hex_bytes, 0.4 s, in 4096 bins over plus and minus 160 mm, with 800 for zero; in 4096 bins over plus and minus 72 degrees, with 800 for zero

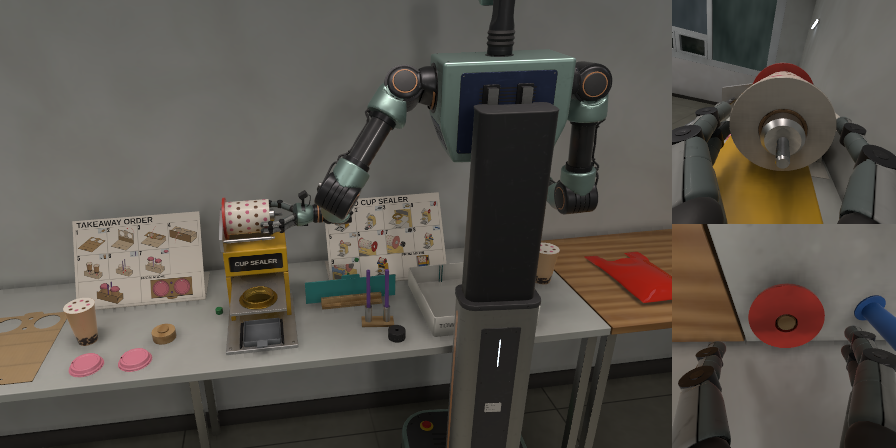R 645 886 1839, -5 94 33, -98 1 -18, 126, tips 0 -75 145, 12 74 147, -12 74 147. L -239 671 1542, -99 -5 -14, -13 -17 98, 115, tips 0 66 145, 12 -65 147, -12 -66 147. Base. Camera 1760, -1 42 91, 100 3 0

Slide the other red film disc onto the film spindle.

81180F8AB7F77F6802000800800800800800800800800800A338CC4E67438127A916580080080080080080080080C802800800800
